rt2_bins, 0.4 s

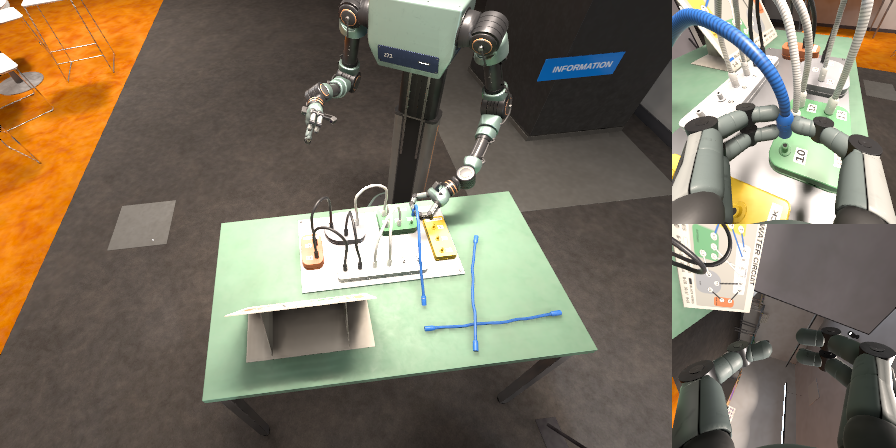R 533 -162 421, 90 44 -1, -17 36 92, 23, tips 0 -20 129, 12 19 131, -12 20 131. L 435 201 118, 75 -54 -37, -60 -80 -4, 10, tips 0 15 130, 12 -12 131, -12 -12 132. Base. Camera 1335 420 1188, -53 -33 -78, -49 87 -4

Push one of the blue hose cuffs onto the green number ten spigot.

0 128 128 128 128 128 128 209 128 128 128 128 128 128 128 128 128 128 127 127 129 128 129 255 128 128 128 128 127 128 128 127 128 128 128 128
